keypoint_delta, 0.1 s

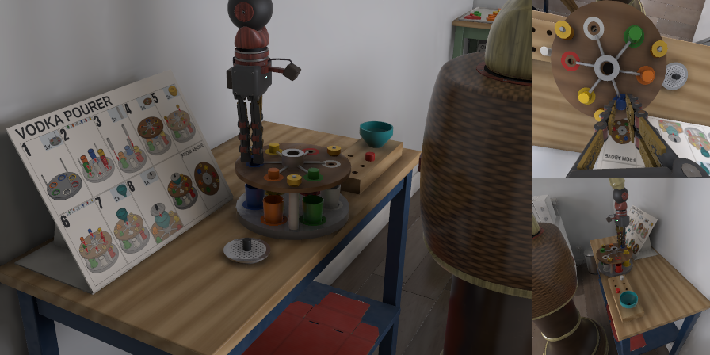R -26 491 1227, 2 100 0, -31 0 -95, 19. Camera 1448, 0 41 91, 100 1 0

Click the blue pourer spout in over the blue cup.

R499499500504499510497500488
